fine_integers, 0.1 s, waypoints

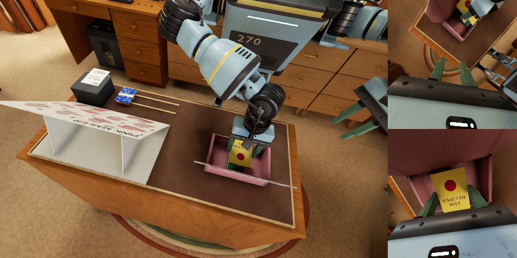R 559 -1 108, 10 0 -100, 0 -100 0, 69. L 525 206 275, 1 -26 -96, -89 -45 11, 35. Base. Camera 894 -115 625, -58 -9 -81, -25 97 7
55887,-60,10775,31364,33,1541,6930,52451,20628,27510,24908,-15072,2126,3545,0,0,0

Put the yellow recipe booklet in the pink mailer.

55882,-157,10716,31367,51,1556,6710,52558,20561,27411,24982,-14943,2115,3545,-4,-4,1
